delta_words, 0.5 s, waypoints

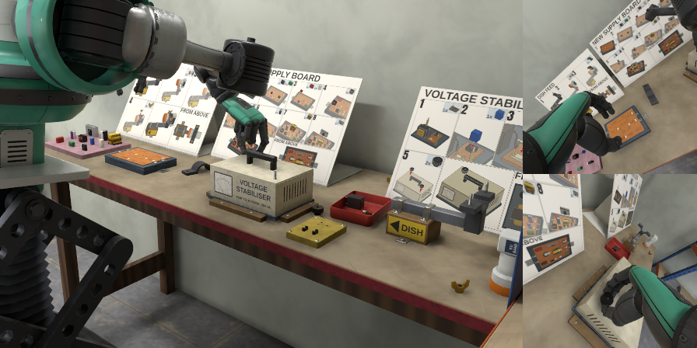R -21 366 1275, 0 100 1, 89 1 -45, 17, tips 13 30 124, 23 62 125, 6 61 125, -10 42 56, -22 42 51. L -343 239 1406, 0 100 0, -64 0 -77, 43, tips 15 -18 124, 24 -76 126, 6 -76 125, -10 -40 66, -22 -39 60. Base. Camera 1192, 0 32 95, 100 -1 0

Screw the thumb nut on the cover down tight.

R up 2 away 1 cw 23 close 15t506524492i498488496m500488494r500502499l501499501 L down 1 away 1 tipaway 0 close 1t500499500i500500500m500500500r500500500l500500499 B500500500
